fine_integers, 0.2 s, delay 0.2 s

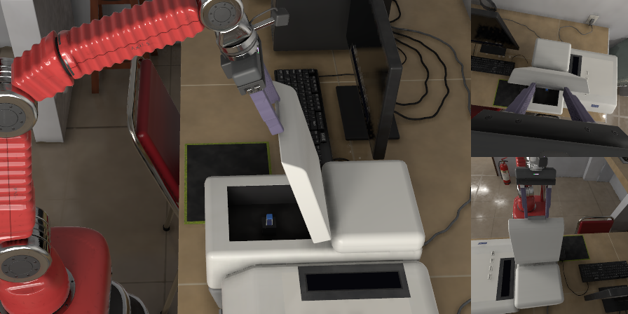R 543 66 508, 38 0 -93, 0 -100 0, 73. Camera 422 -1017 1523, 3 69 -72, 100 -4 0
54274,6650,50831,30828,69,6017,7299

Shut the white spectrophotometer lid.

46365,6535,45139,31004,59,5369,6522
